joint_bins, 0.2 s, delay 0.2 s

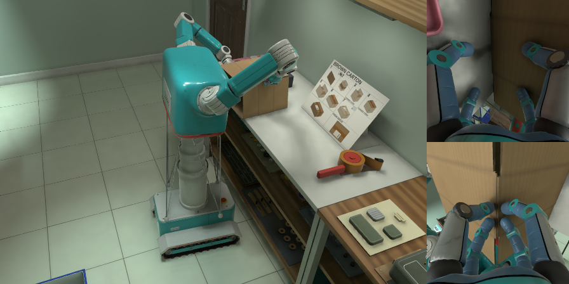R joints 134 44 -124 108 9 31 -40, 397 17 192, -12 68 -72, -60 -63 -49, 17, tips 0 -16 124, 15 0 123, 0 14 123, -16 0 123. L joints 29 99 -57 121 -17 38 -61, 338 293 39, 15 -85 -50, 76 -23 61, 81, tips 0 47 123, 47 0 123, 0 -47 123, -49 0 123. Torso joints 351. Base. Camera -345 -1536 1112, 23 76 -61, 96 -27 2

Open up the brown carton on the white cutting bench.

123 119 131 126 131 120 126 35 128 128 128 128 128 128 128 128 128 128 128 128 128 128 128 128 128 128 128 174 128 128 128 128 128 128 128 128 128 127 128 128 128 128 128 128
